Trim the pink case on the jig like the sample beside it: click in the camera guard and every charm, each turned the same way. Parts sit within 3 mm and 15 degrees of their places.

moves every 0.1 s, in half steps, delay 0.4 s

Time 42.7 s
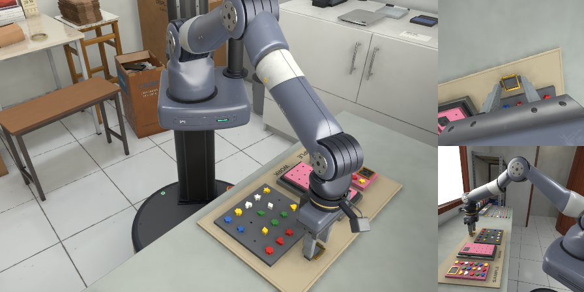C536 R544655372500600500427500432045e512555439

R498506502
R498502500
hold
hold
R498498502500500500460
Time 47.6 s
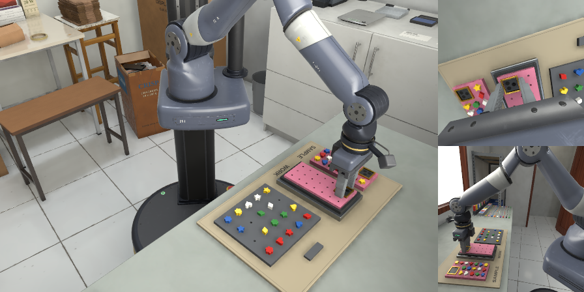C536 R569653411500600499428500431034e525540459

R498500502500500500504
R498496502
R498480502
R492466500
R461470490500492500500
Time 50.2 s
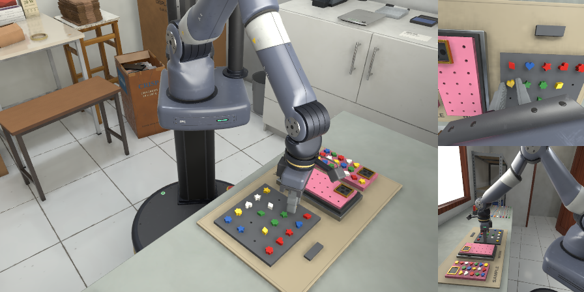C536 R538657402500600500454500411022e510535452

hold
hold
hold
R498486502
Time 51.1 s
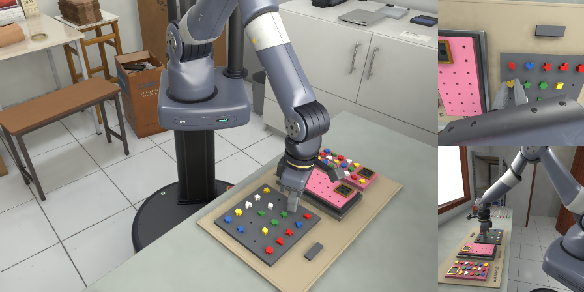C536 R538654403500600500453500412014e509534453

R574498547500522500500
R572500547500522498500
R563502541500522498500
R546504531502516498500
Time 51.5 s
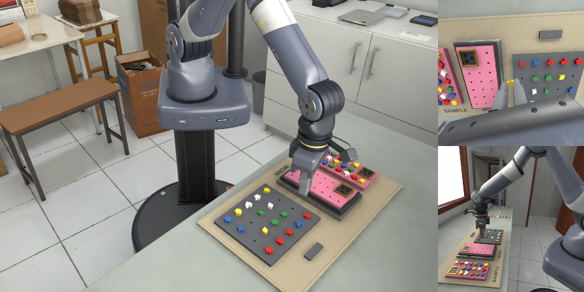C536 R548646409500600500443500418014e514530460

R524504517502510500500
hold
hold
hold
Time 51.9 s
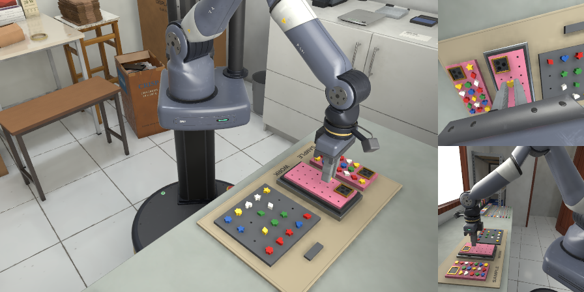C536 R563647418500600500430499428014e521532464

R498508500
R498518500
R498518500
R498512500
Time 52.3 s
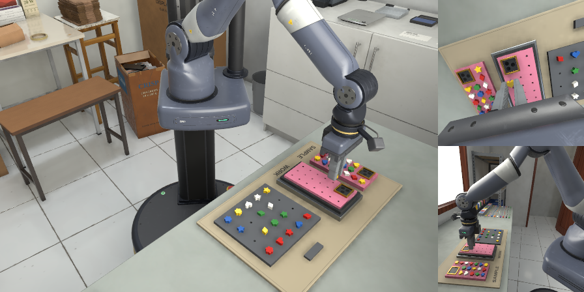C536 R565647419500600500428500431014e521532464

hold
hold
hold
R498506502
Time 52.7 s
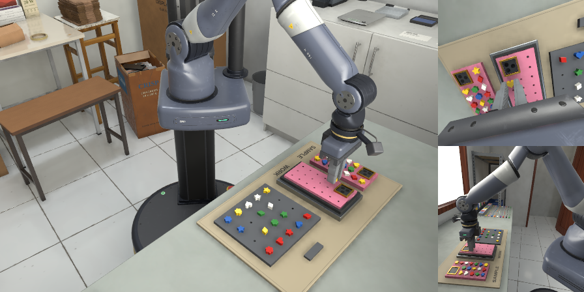C536 R565651419500600500428500430014e523534463

R498512502
R497518503
R497522503500498500500
R497524503
hold
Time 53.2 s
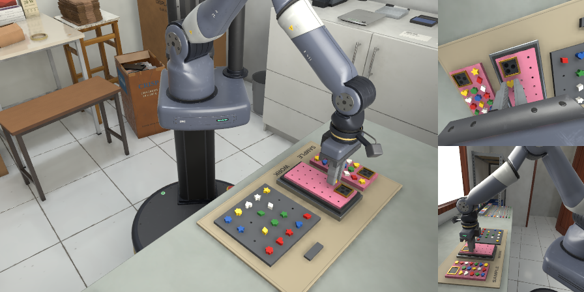C536 R565651419500600500428500430014e523535463

hold
hold
R496510501
R496500501500500500510
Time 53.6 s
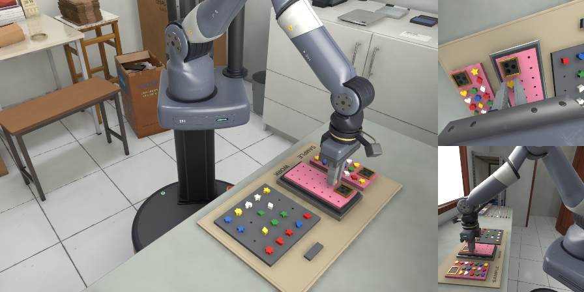C536 R565652419500600499429500430015e523535463

R496498501500500500504
hold
hold
R498494502
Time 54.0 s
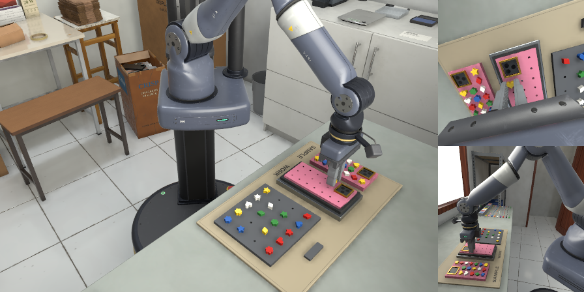C536 R565652419500600500429500430017e523535463

R500482502
R494472499500502500500
R461476490500508500500
R424486482500514500504
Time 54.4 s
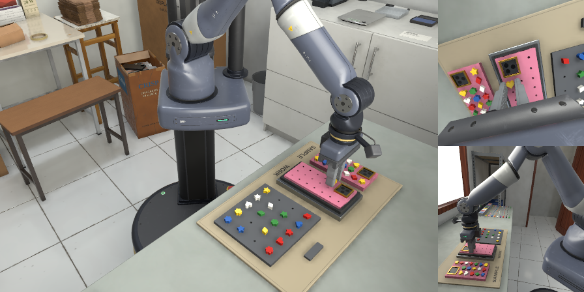C536 R565651419500600500429500430019e523534463

R407494478500518500500
R404496476500520500500
R403498477500520500500
R404498476500518500500
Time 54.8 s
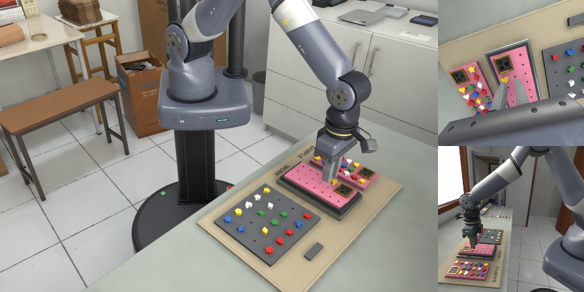C536 R554647416500600500424500435019e517530463

R404500476500518500500
R404500476500520500500
R404506476500520502500
R411514477500520502500
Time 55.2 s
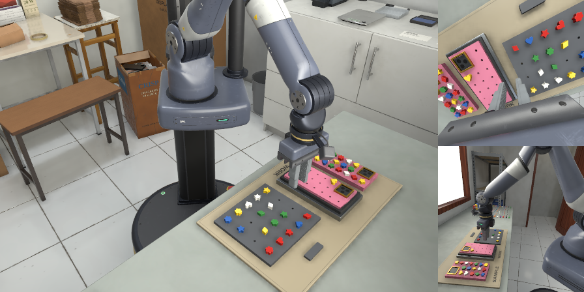C536 R536647412500600500416500445023e507526461

R435526484500518500500
R466532493498514500500
R484524500
hold
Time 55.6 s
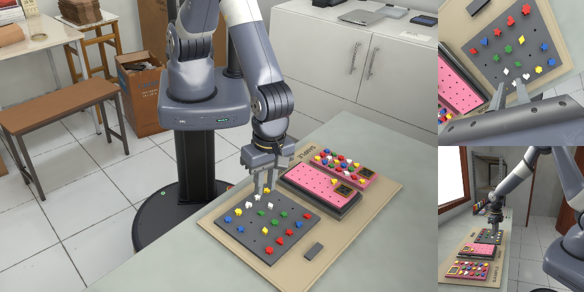C536 R515650406500600500408501460023e497526457

hold
hold
hold
hold
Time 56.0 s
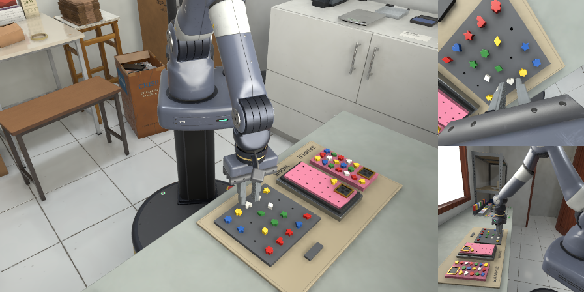C536 R512654405500600500406500465023e495528454

R500500500
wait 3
R500506502
R500514502
R498514502
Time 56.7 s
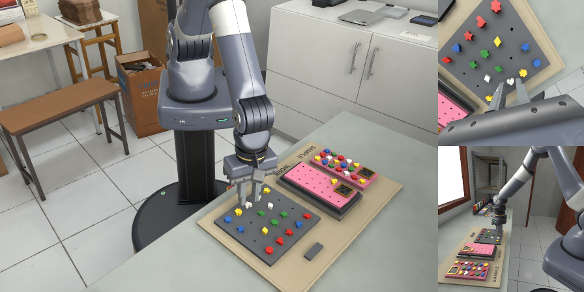C536 R512654405500600500407500465023e496528454

R498506500
R498502500
hold
R498500502500500500477
R498498502
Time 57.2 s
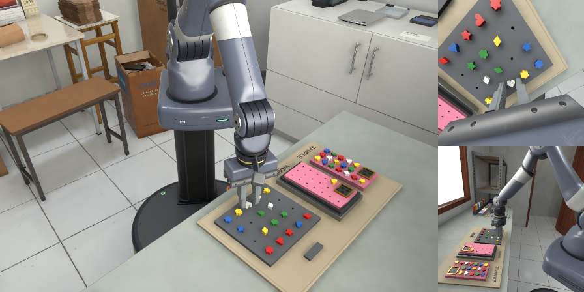C536 R512656405500600500407500465023e496529452

hold
hold
hold
hold
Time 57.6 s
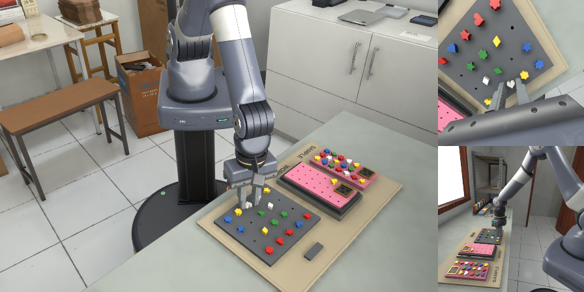C536 R512657405500600500407500465016e496529452

R498486502
R503470503
R523454509500494500500
R547448518500486500500
R567464526500482500500
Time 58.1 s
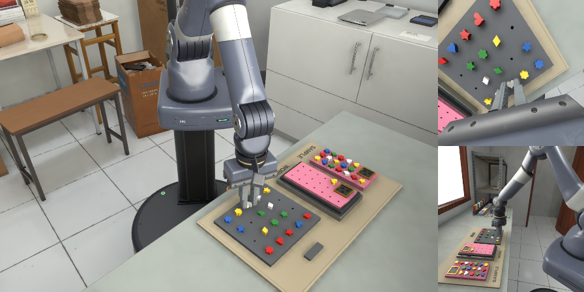C536 R512656405500600500407500465014e496529453

R581484531500482500500
R585498532502482500500
R587500534502482498500
R585500532500482498500
